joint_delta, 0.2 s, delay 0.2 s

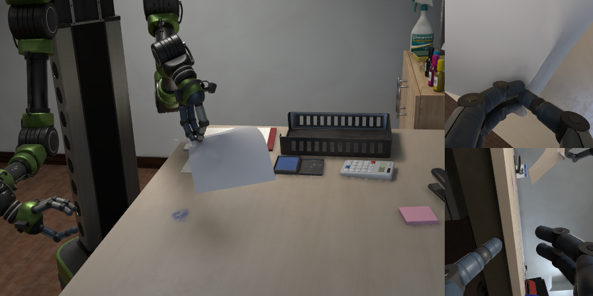R joints 38 12 83 -130 89 97, 595 -345 14, 70 72 0, 0 0 100, 39, tips 0 -29 146, 12 28 147, -12 28 147. L joints -25 41 91 -22 -87 -159, 692 -8 190, 16 2 -99, 98 7 16, 0, tips 0 7 144, 12 -2 145, -12 -3 146. Torso joints 462. Camera 1964 -700 714, -80 48 -36, 53 84 -6

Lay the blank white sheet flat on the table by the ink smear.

R500500500500500500501t500500501i500500500m500500500 L446509350522604535501t500476485i500518490m500519490
